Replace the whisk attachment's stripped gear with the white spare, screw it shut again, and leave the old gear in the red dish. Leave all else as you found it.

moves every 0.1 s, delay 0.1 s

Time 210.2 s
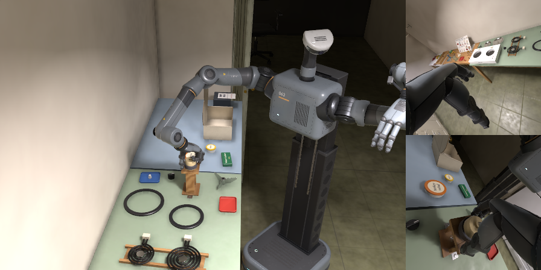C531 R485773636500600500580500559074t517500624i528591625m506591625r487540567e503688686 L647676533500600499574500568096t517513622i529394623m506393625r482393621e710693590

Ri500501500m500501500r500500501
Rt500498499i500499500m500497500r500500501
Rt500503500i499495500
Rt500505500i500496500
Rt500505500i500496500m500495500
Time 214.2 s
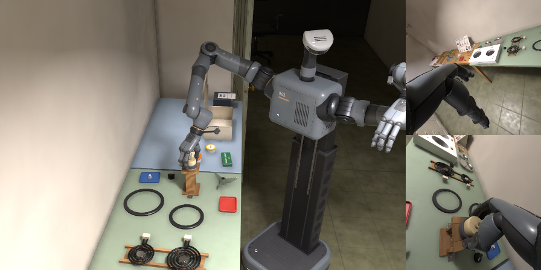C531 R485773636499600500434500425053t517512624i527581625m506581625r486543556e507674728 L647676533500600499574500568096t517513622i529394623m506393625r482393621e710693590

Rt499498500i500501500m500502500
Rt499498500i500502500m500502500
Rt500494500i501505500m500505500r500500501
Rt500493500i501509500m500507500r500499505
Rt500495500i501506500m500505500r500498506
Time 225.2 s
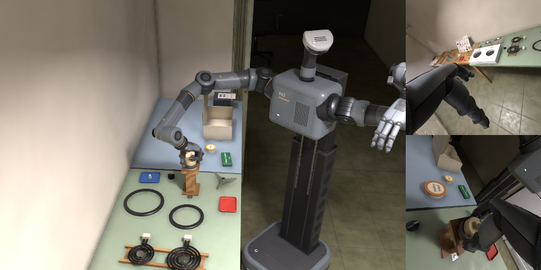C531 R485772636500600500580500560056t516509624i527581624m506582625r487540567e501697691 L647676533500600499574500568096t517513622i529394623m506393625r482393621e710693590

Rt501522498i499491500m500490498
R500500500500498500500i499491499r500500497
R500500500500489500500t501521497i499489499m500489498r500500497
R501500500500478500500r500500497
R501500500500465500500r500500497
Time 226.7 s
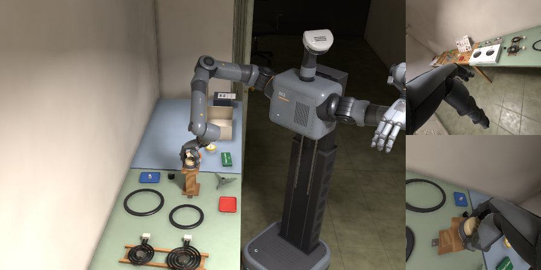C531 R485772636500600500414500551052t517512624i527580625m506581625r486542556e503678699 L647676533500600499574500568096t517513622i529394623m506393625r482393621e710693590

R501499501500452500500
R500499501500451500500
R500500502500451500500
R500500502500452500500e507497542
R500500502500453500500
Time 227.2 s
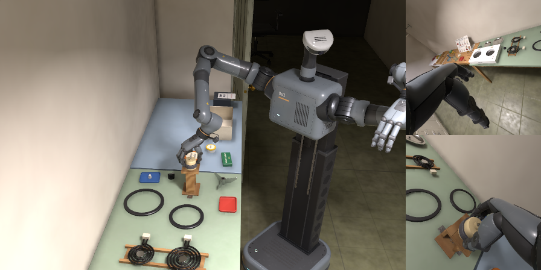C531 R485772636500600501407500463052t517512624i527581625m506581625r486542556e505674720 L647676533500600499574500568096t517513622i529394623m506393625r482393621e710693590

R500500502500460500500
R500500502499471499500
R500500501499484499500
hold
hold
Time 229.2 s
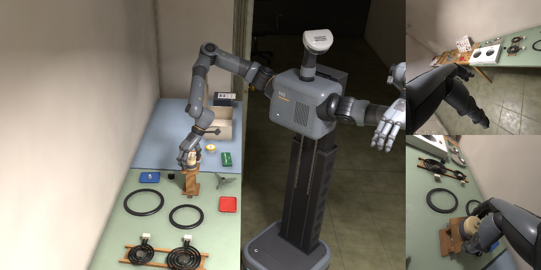C531 R485772637501600500421500439069t517504624i527589625m506589625r487540566e507675728 L647676533500600499574500568096t517513622i529394623m506393625r482393621e710693590

R500499498500546500500
R500500499501548501500e493501456
R500500499501548501500
R500500499501548500500
R500501500500549500500
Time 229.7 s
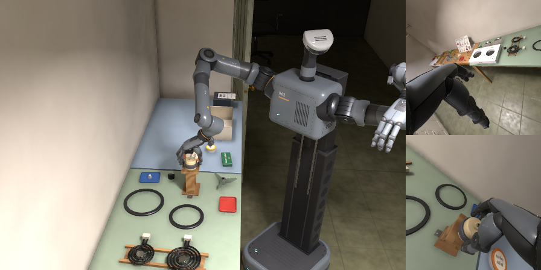C531 R485772636500600499402500522069t517504624i527589625m506589625r487540567e503675708 L647676533500600499574500568096t517513622i529394623m506393625r482393621e711693590

R500500500500548500500e500512466
R500500500501548499500
R500500500500548499500
R500501500500548500500
R500501500500547500500
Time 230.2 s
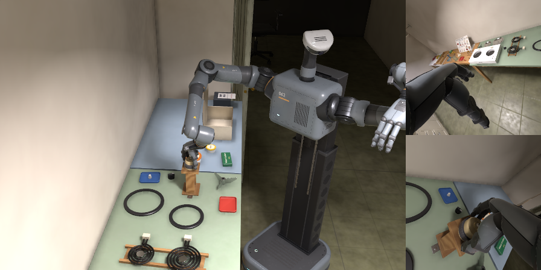C531 R485772636500600500459501591069t517504624i527589625m506589625r487540567e503683692 L647676533500600499574500568096t517513622i529394623m506393625r482393621e710693590

R500500500500547500500
R500500501500548500500
R500500501500547500500
R500500500500547500500e498512505
R499500500500543500500
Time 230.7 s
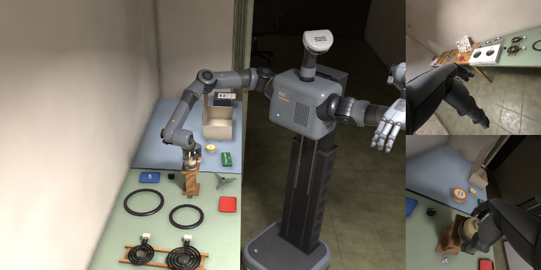C531 R485772636500600500555500584069t517504624i527589625m506589625r487540567e502695688 L647676533500600499574500568096t517513622i529394623m506393625r482393621e710693590

R499500501500534500500
R500500501499521500500
R500500501499509500500
hold
hold
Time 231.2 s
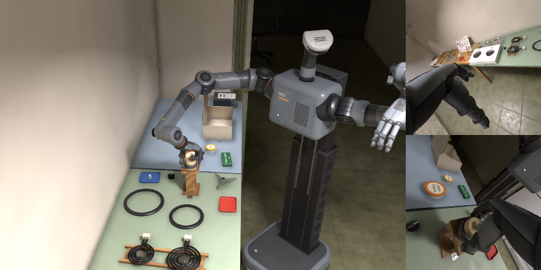C531 R485772636500600500581500559069t517504624i527589625m506589625r487540567e501697692 L647676533500600499574500568096t517513622i529394623m506393625r482393621e710693589

Rt500502500i500499500m500497500
Rt500505500i500496500m500495500
hold
R500500500t500504500i500496500m500495500
Rt500504500i500496500m500495500
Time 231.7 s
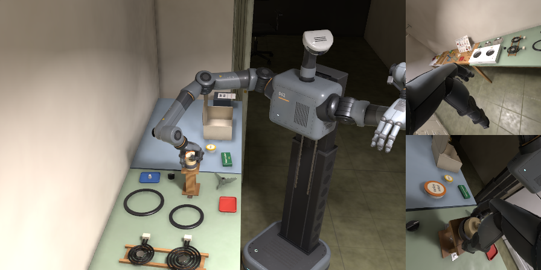C531 R485772636500600500581500559061t517508624i527585625m506585625r487540567e501697692 L647676533500600499574500568096t517513622i529394623m506393625r482393621e710693589

Rt500504500i500496500m500495500
Rt500504500i500496500m500495500
Rt499500500i500500499m500499500
Rt500507500i500497500m500496499r500500499
Rt501515499i500494500m500493498r500500497
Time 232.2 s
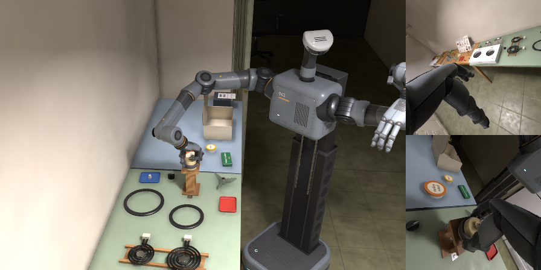C531 R485772636500600500580500559055t517510624i527582625m506581625r487540567e501697692 L647676533500600499574500568096t517513622i529394623m506393625r482393621e710693589

R500500500500498500500t501521497i499491499m500490497
R500500500500489500500r500500497
R500500500500477500500t501521497i499490499m500488498r500500497
R500499500500465500500r500500497
R501499501500456500500r500500497
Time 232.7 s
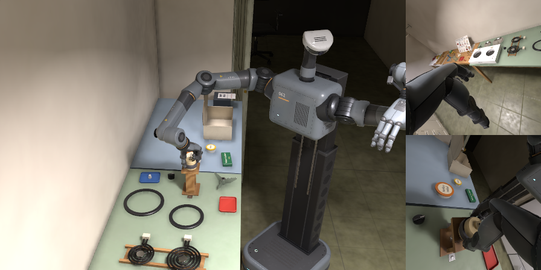C531 R485772636501600499557500582052t517512624i527581625m506581625r487540562e502695689 L647676533500600499574500568096t517513622i529394623m506393625r482393621e710693590

R501499501500453501500r500500497
R500499501500452501500
R500499501501452500500r500501497
R501499501501452500500e502479507
R501499501500452500500
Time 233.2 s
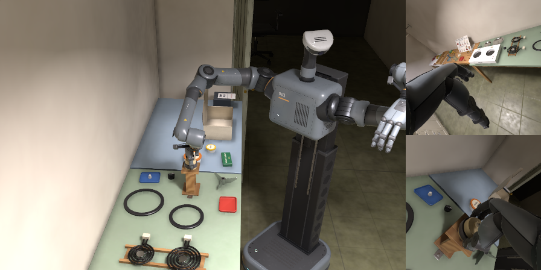C531 R485772636500600500479500598052t517512624i527581625m506580625r487541558e503688688 L647676533500600499574500568096t517513622i529394623m506393625r482393621e710693590

R500499501500452500500
R500499501500452500500m500489497r500502499
R501499501500452500500
R500499502500452500500e502484532
R500499502500453500500
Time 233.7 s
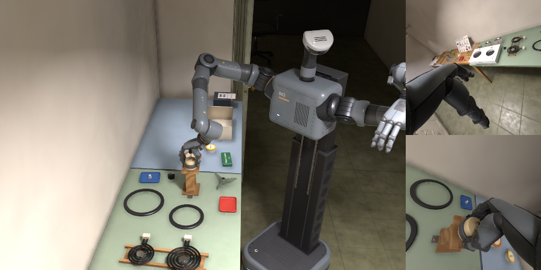C531 R485772636500600500409500542052t517512624i527581625m506580625r486543556e503678699 L647676533500600499574500568096t517513622i529394623m506393625r482393621e710693590

R500499502500452500500
R500499502499452500500
R500499502499452499500
R500499501500454499500
R500500501500462500500e507501527
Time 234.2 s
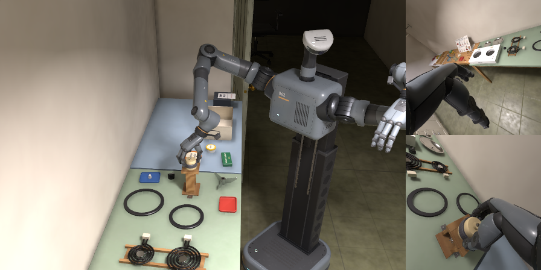C531 R485771636500600500411500454052t517512624i527581625m506580625r486543556e505675721 L647676533500600499574500568096t517513622i529394623m506393625r482393621e710693590

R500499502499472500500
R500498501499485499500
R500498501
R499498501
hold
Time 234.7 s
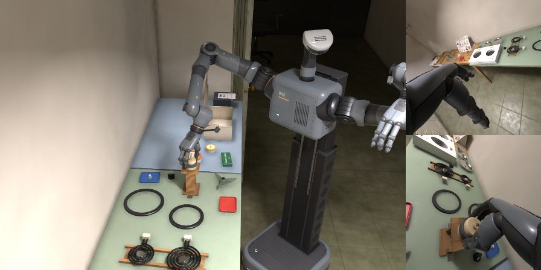C531 R485771636500600500433500426052t517512624i527581625m506581625r486543556e507675730 L647676533500600499574500568096t517513622i529394623m506393625r482393621e710693590

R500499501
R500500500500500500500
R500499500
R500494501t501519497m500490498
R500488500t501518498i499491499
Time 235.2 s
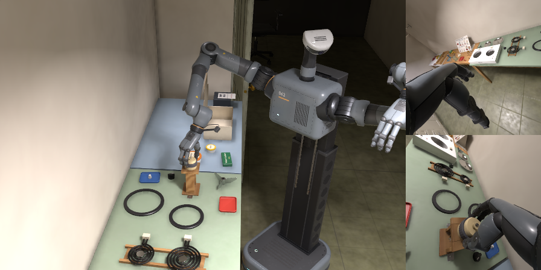C531 R485769636500600500433500426052t517512624i527581625m506580625r486543556e508675731 L647676533500600499574500568096t517513622i529394623m506393625r482393621e710693590

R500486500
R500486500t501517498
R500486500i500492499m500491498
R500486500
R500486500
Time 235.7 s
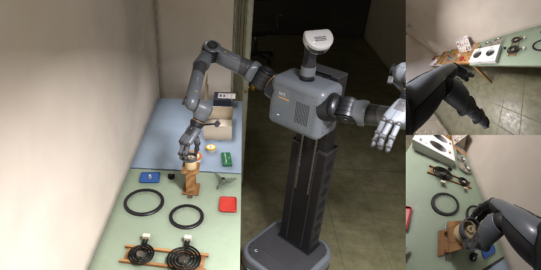C531 R485763636500600500433500426052t517512624i527581625m506580625r486543556e509674733 L647676533500600499574500568096t517513622i529394623m506393625r482393621e710693590

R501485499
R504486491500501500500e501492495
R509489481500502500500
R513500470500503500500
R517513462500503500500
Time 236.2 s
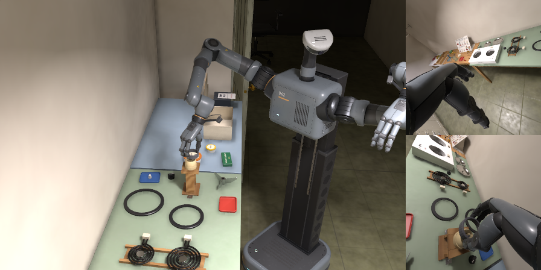C531 R488756631500600500431500427052t517512624i527581624m506580625r486543556e510671732 L647675533500600499574500568096t517513622i529394623m506393625r482393621e710693590

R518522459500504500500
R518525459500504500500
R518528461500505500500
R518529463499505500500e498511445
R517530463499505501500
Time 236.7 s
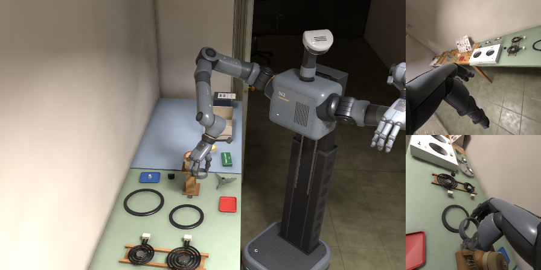C531 R498769609501600501426501433052t517512624i527581624m506580625r486543556e505673703 L647676533500600499574500568096t517513622i529394623m506393625r482393621e710693590

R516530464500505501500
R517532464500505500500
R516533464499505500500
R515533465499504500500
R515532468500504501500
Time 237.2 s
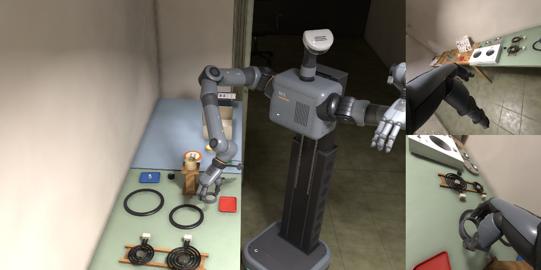C531 R508789587501600500419501441052t517512624i527581624m506580625r486543556e509688672 L647676533500600499574500568096t517513622i529394623m506393625r482393621e711693590

R513530473500503501500
R511527477499502500500
R507523482499502500500
R505520488
R502516494
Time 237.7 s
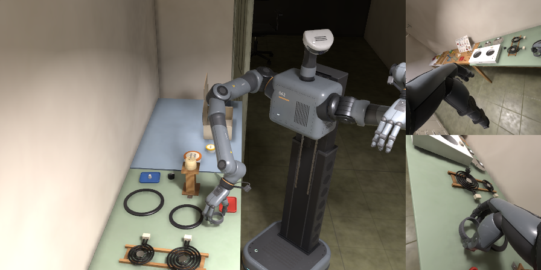C531 R514802576501600500417501445052t517512624i527581624m506580625r486543556e516700660 L647676533500600499574500568096t517513622i529394623m506393625r482393621e711693590

R500511498
R500506500
hold
Rt502517498
hold
